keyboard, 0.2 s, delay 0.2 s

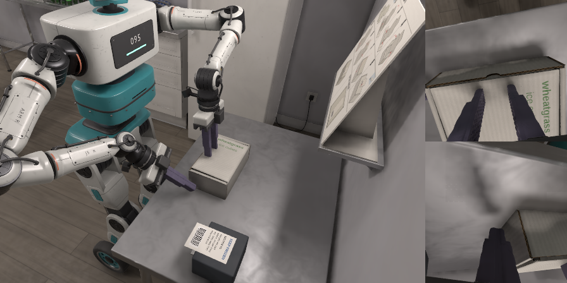R -34 702 610, 73 68 2, 20 -25 95, 0. L 28 648 737, 9 99 -5, 44 0 90, 36. Base. Camera 741, 3 64 77, 100 -5 0

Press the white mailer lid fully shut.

R> a3 r4 s22 k12 q4 z30 L> f7
